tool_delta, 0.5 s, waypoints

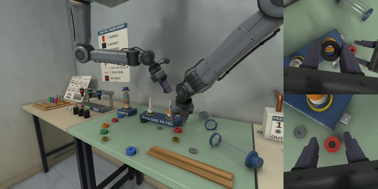R 174 268 660, -3 85 53, 100 0 5, 52. L 141 125 767, 51 85 12, 22 0 -97, 39. Base. Camera 1130, -1 19 98, 100 4 0

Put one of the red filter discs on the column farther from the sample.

R500500500500500500500 L509506519500500500490 B500500500
